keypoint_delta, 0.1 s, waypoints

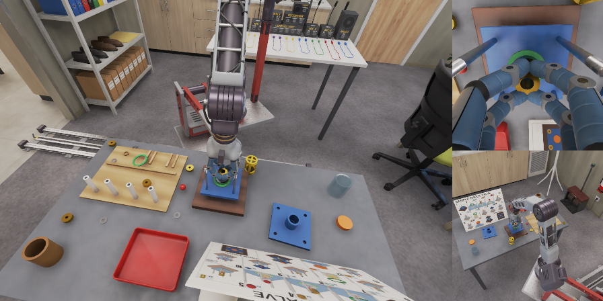R 9 511 384, 0 100 0, 99 0 -16, 0, tips 20 -4 146, 18 9 146, -18 6 145, -18 -7 146. Base. Camera 1422, 3 73 68, 100 -4 0

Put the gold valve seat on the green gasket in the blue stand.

R500510500500500500500500500t499510495i500484492m500486493r500515493 B500500500
